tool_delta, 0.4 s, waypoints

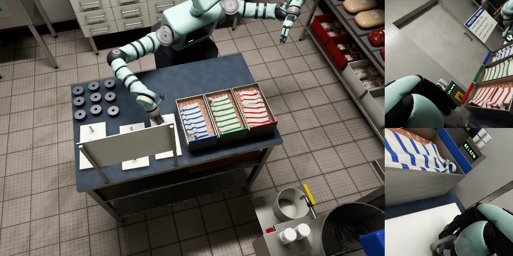R -133 1183 663, 0 100 0, 58 0 -81, 0, tips 12 34 104, 18 51 106, 3 43 104. L 437 958 1050, -13 90 -41, 29 44 85, 24, tips 12 -21 105, 18 -57 105, 4 -57 105. Base. Camera 2075, 0 87 50, 100 0 0

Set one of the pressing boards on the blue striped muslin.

R500501395500500500499t504528486i499478490m500493496 L500500500500500500499t500499500i500500500m500500500 B500500500
